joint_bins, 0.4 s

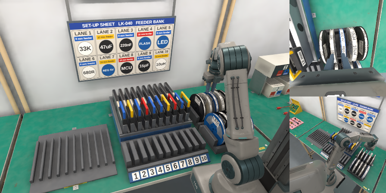R joints 83 29 -29 91 15 64 -31, -74 -515 190, -1 0 -100, -100 -9 1, 24. Torso joints 493. Base. Camera 507 362 827, -17 -80 -58, -98 19 3

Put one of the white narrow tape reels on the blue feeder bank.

125 127 129 128 127 128 130 55 128 128 128 128
